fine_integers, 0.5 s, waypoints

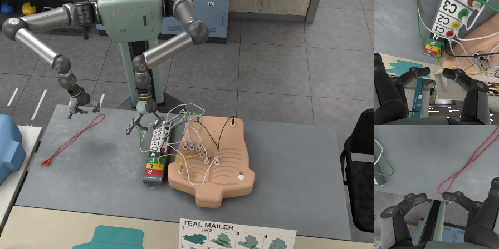R 486 -261 140, 3 20 -98, -16 -96 -21, 28, tips 0 -27 128, 23 102 129, 0 18 131, -23 102 129. L 664 27 184, 56 3 -83, -6 100 0, 22, tips 0 20 129, 23 -103 129, 0 -19 131, -23 -103 129. Base. Camera 1675 83 1571, -59 7 -81, 14 99 -2
48623,-26052,14024,-29232,2432,-234,2808,0,-2739,12837,2303,10245,12898,0,1839,13064,-2303,10212,12925,66409,2667,18353,-793,25433,194,2180,0,2035,12901,2303,-10269,12892,0,-1915,13073,-2303,-10259,12884,0,0,0

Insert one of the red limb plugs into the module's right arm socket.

43113,-28198,9984,-31907,3465,-405,2075,0,-2299,12846,2303,10270,12876,0,1702,13061,-2303,10199,12936,66427,2703,18348,-799,25431,179,2218,0,2066,12911,2303,-10213,12896,0,-1927,13066,-2303,-10267,12875,1,16,-2
